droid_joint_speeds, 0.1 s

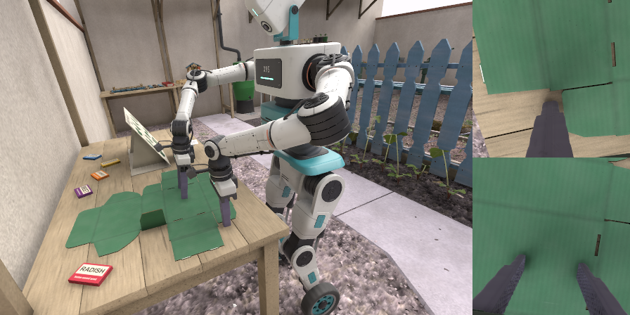R joints 87 8 -117 74 -93 61 -111, 521 -30 16, 14 0 -99, 0 -100 0, 75. L joints 76 49 -102 104 -105 71 -122, 420 230 12, 0 0 -100, -1 -100 0, 0. Torso joints 383. Base. Camera 572 837 510, -29 -87 -40, -93 35 -8

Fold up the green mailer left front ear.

[0.01, 0.01, 0.00, 0.02, 0.00, 0.00, 0.01, 0.40, 0.01, -0.09, 0.02, 0.01, 0.00, 0.04, 0.09, 1.00, 0.000, 0.000, 0.000, 0.00]
